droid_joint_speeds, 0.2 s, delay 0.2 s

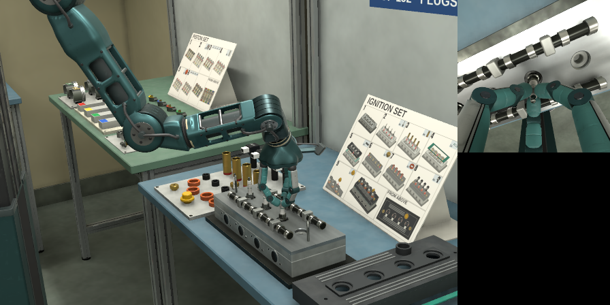R joints 15 21 82 37 -86 115, 524 -50 114, 0 0 -100, -60 -80 0, 6, tips 0 -11 151, 9 5 150, -10 6 151. Torso joints 845. Base. Camera 180 -1392 715, 16 93 -33, 98 -18 -6

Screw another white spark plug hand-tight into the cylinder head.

[-0.25, -0.13, 0.20, -1.10, 0.42, 1.79, 1.00, 0.000, 0.000, 0.000, -0.005, -0.003, -0.004, 0.000, 0.000, 0.000, 0.000, 0.000, 0.000, 0.00]
